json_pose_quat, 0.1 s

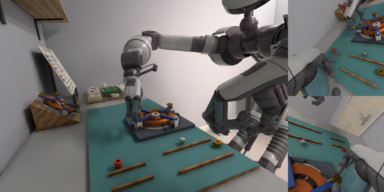R 773 42 70, 0 -1 -100, 47 89 0, 13, tips 24 35 133, 26 81 135, 9 54 92. L 642 390 125, 0 0 -100, -86 51 0, 17, tips 24 -32 133, 26 -84 135, 9 -54 93. Base. Camera 923 626 313, -30 -92 -25, -94 33 -9
{"right": {"position": [0.773, 0.042, 0.070], "rotation": [0.003, 0.240, 0.971, -0.003], "gripper": 0.013, "thumb": [0.024, 0.035, 0.133], "index": [0.026, 0.081, 0.135], "middle": [0.009, 0.054, 0.092]}, "left": {"position": [0.642, 0.390, 0.125], "rotation": [0.000, 0.495, -0.869, -0.001], "gripper": 0.017, "thumb": [0.024, -0.032, 0.133], "index": [0.026, -0.084, 0.135], "middle": [0.009, -0.054, 0.093]}, "base": [0.000, 0.000, 0.000]}

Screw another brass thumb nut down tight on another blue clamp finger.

{"right": {"position": [0.774, 0.042, 0.069], "rotation": [-0.001, 0.111, 0.994, -0.002]}, "left": {"position": [0.642, 0.389, 0.125], "thumb": [0.025, -0.032, 0.133], "index": [0.026, -0.085, 0.135], "middle": [0.009, -0.054, 0.092]}}
